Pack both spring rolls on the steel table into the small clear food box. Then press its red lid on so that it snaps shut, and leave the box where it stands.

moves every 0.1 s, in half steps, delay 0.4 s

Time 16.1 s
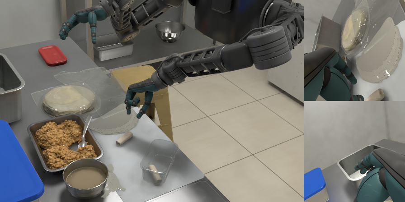C532 R443646581479564426403494523096t515488623i521606624m504606625r487607622e479677679 L495702550474587457586500449013t515473624i515433625m507456574r490460566e585612505

L481554473500514500500
L479560473500514500500
L479556475500510500500
L482550478
L487536485
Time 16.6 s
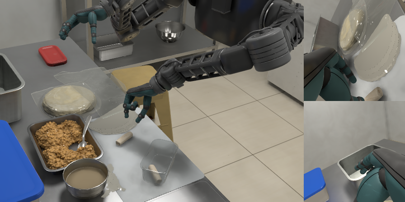C532 R443646581479564426403494523096t515488623i521606624m504606625r487607622e479677679 L493707548473587458584500445019t515477624i515429625m507456574r490460566e584614505

L490526488
L495514495
hold
L500500500
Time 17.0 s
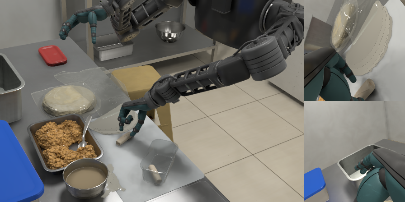C532 R443646581479564426403494523096t515488623i521606624m504606625r487607622e478677679 L489718543471587460580500440020t515478624i515429625m507456574r490460566e583621505

hold
hold
L502500500t500494500i500511500
L504502501
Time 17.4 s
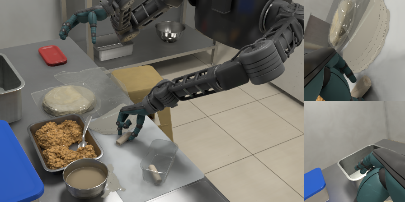C532 R443646581479564426403494523096t515488623i521606624m504606625r487607622e478677679 L488720542470587460580500440020t515478624i515429625m507456574r490460566e582624506

Lt500494500i500505500
Lt500495500i500503500
Lt500496500
Lt500498500i500501500
Lt501496499i501506499m500500498r500500499
